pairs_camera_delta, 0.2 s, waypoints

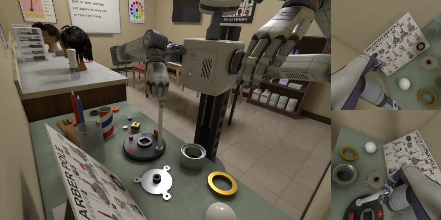R -14 -27 610, -5 90 44, 16 44 -89, 3, tips 15 33 124, 16 57 126, 7 45 63, -10 43 56, -22 41 51. L 202 -73 372, -5 90 44, 80 -23 56, 96, tips 15 12 123, 21 -106 124, 4 -106 125, -13 -107 122, -28 -104 102. Base. Camera 470, 5 -90 -44

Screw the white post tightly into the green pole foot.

R: position x=+0 y=+4 z=+2 rotation rx=-0.2 ry=+0.0 rz=+0.2 grip=-3 thumb thumb_x=+4 thumb_y=+27 thumb_z=-11 index index_x=+5 index_y=-26 index_z=-12 middle middle_x=+0 middle_y=+0 middle_z=+0 ring ring_x=+0 ring_y=+0 ring_z=+0 little little_x=+1 little_y=-1 little_z=+1 | L: position x=+0 y=+0 z=+0 rotation rx=+0.5 ry=-0.2 rz=+0.4 | base forward=+0 left=+0 turn_left=+0.0
